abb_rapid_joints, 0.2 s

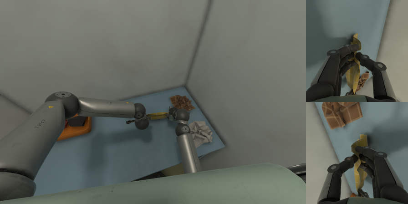R joints -7 -9 -1 108 10 -63 164, 557 -189 889, 60 5 -80, -80 -3 -61, 0, tips 0 -5 142, 23 5 144, 0 11 147, -23 4 144. L joints 73 12 -113 94 -58 -56 -10, 549 22 889, 61 3 -79, 79 4 61, 0, tips 0 5 143, 23 -5 144, 0 -12 147, -23 -4 144. Torso joints 870. Base. Head -7 52. Camera 130 -9 1590, 61 -7 -79, -12 -99 0
T_ROB_R: MoveAbsJ [-7.5,-9.2,-0.9,108.4,9.6,-63.2,164.0], vmax, fine, tool0;
T_ROB_R: g_MoveTo 0.0;
T_ROB_R: Set_thumb [0.0,-5.1,142.5];
T_ROB_R: Set_index [23.0,4.8,144.5];
T_ROB_R: Set_middle [0.0,11.4,146.8];
T_ROB_R: Set_ring [-23.0,4.4,144.5];
T_ROB_L: MoveAbsJ [72.8,12.0,-112.6,94.1,-58.5,-56.2,-10.0], vmax, fine, tool0;
T_ROB_L: g_MoveTo 0.0;
T_ROB_L: Set_thumb [0.0,4.9,142.5];
T_ROB_L: Set_index [23.0,-4.6,144.5];
T_ROB_L: Set_middle [0.0,-11.9,146.9];
T_ROB_L: Set_ring [-23.0,-4.3,144.2];
Set_torso [869.6];
Set_base [0.0,0.0,0.0];
Set_head [-6.8,51.7];

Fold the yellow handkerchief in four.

T_ROB_R: MoveAbsJ [-10.9,-9.0,-0.1,109.4,5.5,-59.5,167.1], vmax, fine, tool0;
T_ROB_R: Set_thumb [0.0,0.4,140.1];
T_ROB_R: Set_index [23.0,3.8,143.6];
T_ROB_R: Set_middle [0.0,3.2,143.7];
T_ROB_R: Set_ring [-23.0,3.4,143.8];
T_ROB_L: MoveAbsJ [71.1,11.2,-114.0,94.6,-58.2,-59.9,-8.6], vmax, fine, tool0;
T_ROB_L: Set_thumb [0.0,-0.1,140.0];
T_ROB_L: Set_index [23.0,-4.7,144.4];
T_ROB_L: Set_middle [0.0,-4.2,144.1];
T_ROB_L: Set_ring [-23.0,-4.3,144.3];
Set_base [-0.1,0.1,0.0];
Set_head [-6.7,51.6];
